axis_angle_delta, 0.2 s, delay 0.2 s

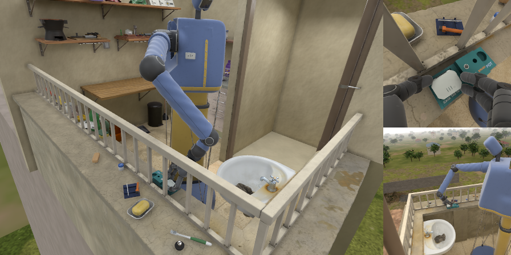R 721 -197 863, -8 -53 -84, -99 -3 11, 58, tips 0 -42 168, 15 36 163, -15 41 169. Base. Camera 1724 -235 1693, -89 12 -43, 11 99 5

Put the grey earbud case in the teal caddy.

position: 0.0 -0.6 -0.7; rotation: 0.67 -0.67 0.33 0.1; gripper: 5.6; thumb: 0.0 0.1 0.0; index: 0.0 0.0 0.0; middle: 0.0 -0.2 0.0
base: 0.0 0.0 0.0
